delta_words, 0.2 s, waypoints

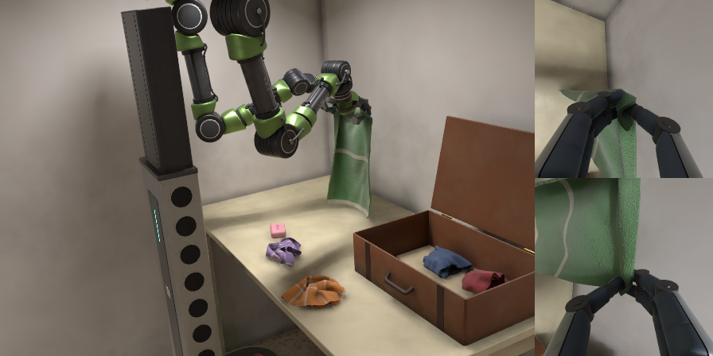R 309 403 1858, 59 50 64, 34 -87 37, 0, tips 0 -6 145, 12 7 148, -12 5 148. L 225 402 2022, 42 76 50, 78 -58 23, 0, tips 0 4 144, 12 -8 147, -12 -5 147. Base. Camera 815, -3 31 95, 100 9 0

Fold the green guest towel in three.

R right 1 near 2 tipaway 0 open 1t500521488i500481490m500481490 L left 1 down 1 away 3 tipaway 0 open 1t500478487i500519491m500518491 B500500500
